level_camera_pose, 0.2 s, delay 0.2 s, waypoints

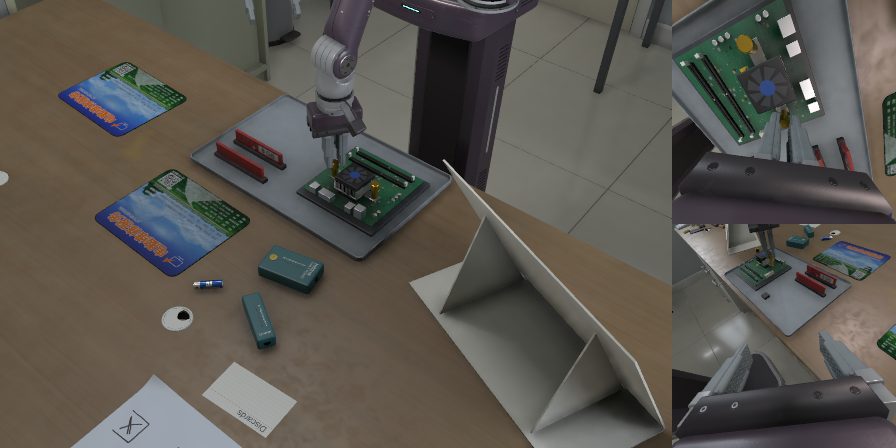R -138 845 1554, 21 59 -78, -96 -2 -28, 94. L -3 923 1141, 0 100 0, -96 0 -27, 14. Base. Camera 1002, 0 69 72, 100 0 0
R466711638521559422404498472094 L499731535500600500404500473014 B500500500

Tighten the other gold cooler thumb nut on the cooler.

L499731535500600500404500473023 B501501499
